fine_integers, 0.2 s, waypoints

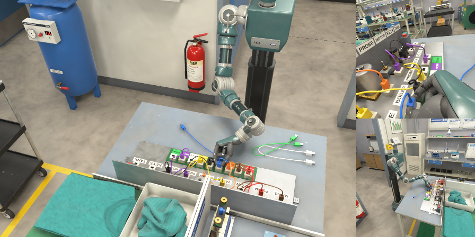R 632 -59 849, 72 -5 -69, -5 -100 2, 3, tips 18 35 123, 17 61 125, 6 45 63, -10 43 56, -22 42 51. Base. Camera 1566 138 2003, -68 -28 -68, -33 94 -5
63241,-5898,84895,28506,-531,12252,274,1797,3539,12327,1691,6116,12506,623,4510,6258,-1022,4269,5578,-2178,4180,5090,0,0,0

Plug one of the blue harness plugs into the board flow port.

62957,-5910,83492,28664,-546,11916,0,1921,6909,10582,2251,2621,10594,608,4445,6328,-1035,4282,5545,-2189,4185,5109,-2,5,1
